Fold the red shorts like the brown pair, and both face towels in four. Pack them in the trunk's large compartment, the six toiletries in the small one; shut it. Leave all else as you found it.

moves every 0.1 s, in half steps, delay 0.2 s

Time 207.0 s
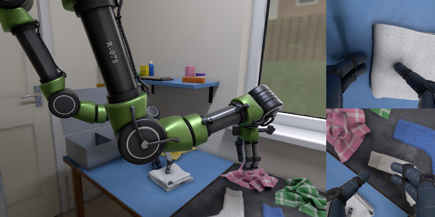C513 R567581406505600507507507400035t500474646i512526647m488525647e485541357 L499613451506600492563490423045t500532645i512469647m488469647e408538434

L498502499t500499500i500502500m500502500
L498502499t500495499i500504499m500505499
L498504499t500484496i500512497m500512497
L500504497t500473490i500521494m500521493
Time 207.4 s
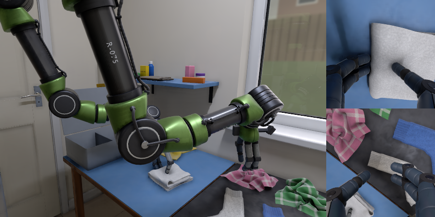C513 R568581406505600507507507400035t500474646i512526647m488525647e485541357 L500613450506600492563490423035t500527644i512475646m488475646e408538434

Lt500472488i500522492m500522492
Lt500480491i500517494m500517494
L498502496t500487495i500513496m500514496
Lt500490497i500511497m500511497
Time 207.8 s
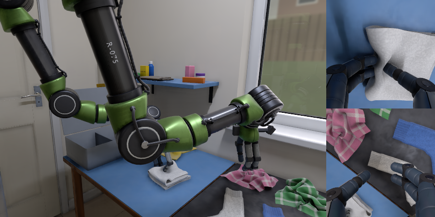C513 R568581406505600507507507400035t500474646i512526647m488525647e485541357 L500613450506600493563491423007t500511639i512486643m488486643e409538434

L499504494t500486494i500514495m500515495
Lt500486494i500514495
L501504496t500482492i500517493m500518493
Lt500481491i500517493
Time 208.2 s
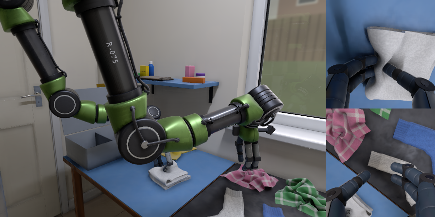C513 R567581406505600507508507400035t500474646i512526647m488525647e485541357 L500613450506600493563491423007t500511640i512487644m488487644e409538434

Li500518493m500519493
L498504496t500481490m500519492
L499504494i500519492
Lt500480490m500519491
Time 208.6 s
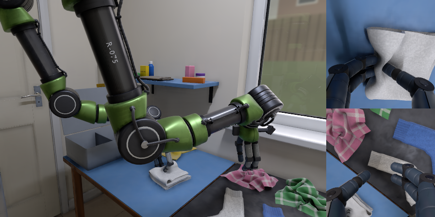C513 R567581406505600507508507400035t500474646i512526647m488525647e485541357 L500613449506600493563491423006t500510641i512487644m488487645e409538434

hold
L498504496
L499504494
hold
hold
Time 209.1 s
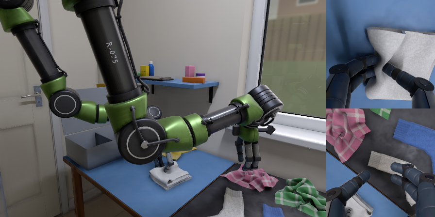C513 R567581406505600507507507400035t500474646i512526647m488525647e485541357 L501613449506600493563491423006t500510641i512488644m488488645e409538434

hold
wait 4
L498478496503498503500
L499452494506496505500
L499428494509494508500m500520491
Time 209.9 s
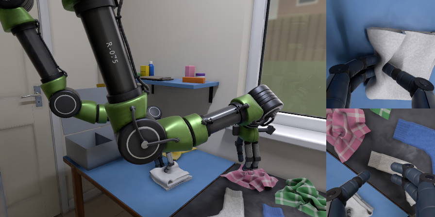C513 R567581406505600507507507400035t500474646i512526647m488525647e485541357 L501613449506600493563491423006t500510641i512488644m488488645e409538434

L500414497511492509500i500519491
L496406499511486506500
L494402501509480502500t500480489
L486400504507472498500
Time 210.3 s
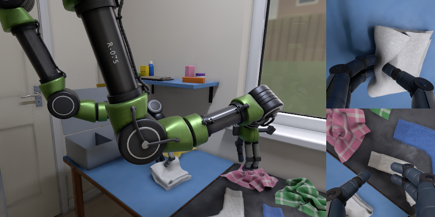C513 R568581406505600507507507400035t500474646i512526647m488525647e485541357 L501604448502600497565496424005t500510641i512488645m488488645e408538432

L480398509505466497500
L473396514505464494500
L466398519505462494500
L463404524505460494500
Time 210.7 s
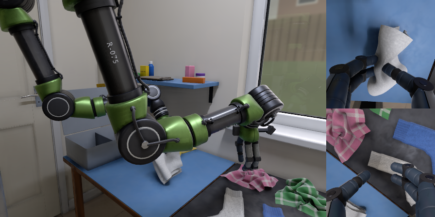C513 R568581406505600507507507400035t500474646i512526647m488525647e485541357 L500587449502600502576500435005t500510641i512488645m488488645e403540430

L459412528505458494500
L456422532503458493500
L453432536503458493500
L446438544502458491500
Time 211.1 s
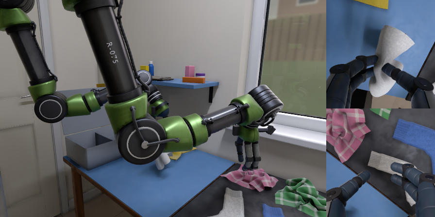C513 R568581406505600507507507401035t500474646i512526647m488525647e485541357 L495574452505600505587498450005t500510641i512488645m488488645e399541429

L438442550501456493500
L432446558501456493500
L427450562501456493500
L423456566502456491500
